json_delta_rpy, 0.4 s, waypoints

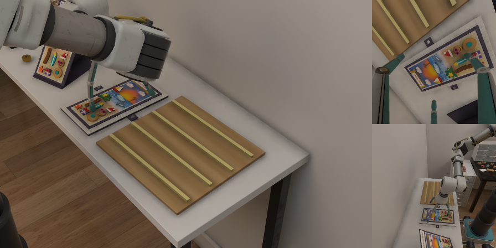R 479 159 44, 22 1 -97, -54 83 -12, 175, tips 0 -96 200, 85 48 200, -83 48 200. Base. Camera -70 -912 925, 45 62 -65, 81 -59 0

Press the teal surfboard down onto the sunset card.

{"arm": {"position": {"x": -0.2, "y": -0.4, "z": 5.4}, "rotation": {"roll": 0.1, "pitch": -0.1, "yaw": -0.1}, "index": {"index_x": -2.5, "index_y": 1.0, "index_z": 0.0}, "middle": {"middle_x": -0.2, "middle_y": 0.2, "middle_z": -0.2}}, "base": {"forward": 0.0, "left": -0.1, "turn_left": 0.0}}
